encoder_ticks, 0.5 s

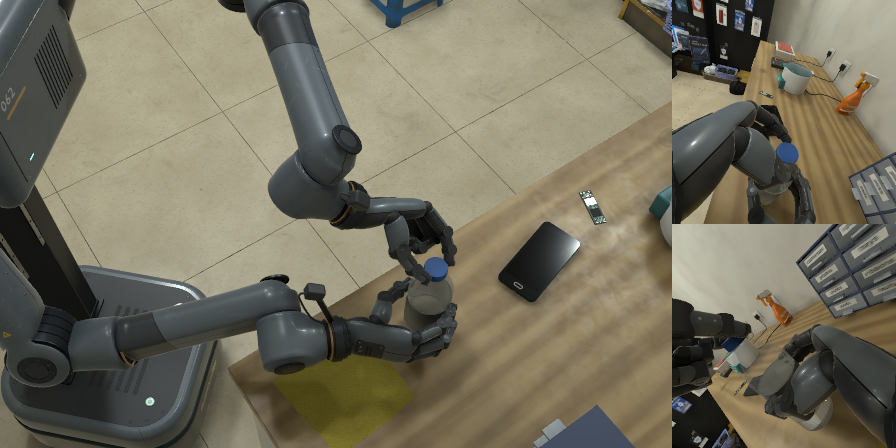R joints 17 17 -15 92 29 -22 76, 717 -124 89, 47 86 -20, 87 -48 0, 57, tips 16 9 124, 27 82 125, 6 83 125, -16 82 121. L joints 93 21 -79 65 -138 71 -28, 715 -116 177, 61 -50 -61, -54 -83 15, 15, tips 17 -25 123, 25 -68 124, 6 -44 74, -13 -41 66. Torso joints 687. Camera 680 -672 1121, -10 53 -84, 98 19 1
2244,2242,1874,3090,2375,1795,2911,57,16,9,124,27,82,125,6,83,125,-16,82,121,3103,2288,1154,2793,479,2854,1733,15,17,-25,123,25,-68,124,6,-44,74,-13,-41,66,687

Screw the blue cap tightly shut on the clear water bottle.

2246,2242,1873,3088,2376,1795,2910,42,20,51,114,27,60,121,6,70,122,-18,77,121,3010,2442,1179,2796,780,2447,1150,0,22,-63,108,22,-33,109,6,-44,68,-13,-41,60,687
